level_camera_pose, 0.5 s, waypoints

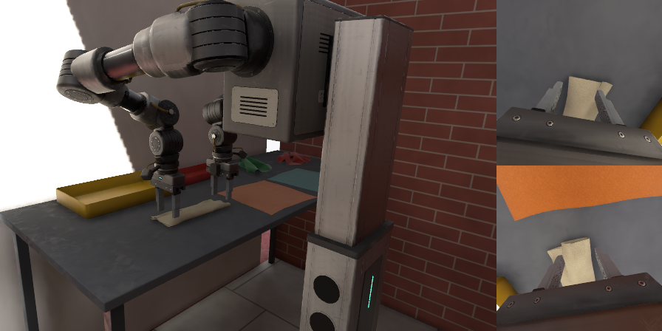R -76 400 1149, 0 100 0, 77 0 -64, 58. L -225 400 979, 1 100 1, -76 0 64, 62. Base. Camera 448, 1 25 97, 100 -4 0
R481600537500600500577500436058 L444600495501600501424500564062 B500500500

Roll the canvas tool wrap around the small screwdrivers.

R481604538500600500577500436058 L444604494500600500423500564062
